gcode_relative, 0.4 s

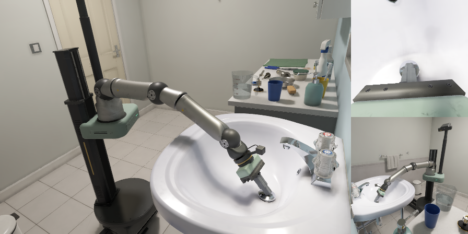R 794 -419 728, 56 -33 -76, -51 -86 0, 0. Base. Camera 626 -1073 1319, -18 90 -40, 98 16 -10

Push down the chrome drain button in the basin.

G91 G1 X-5.7 Y5.2 Z36.5 A0.0 B0.0 C0.3 S0.3
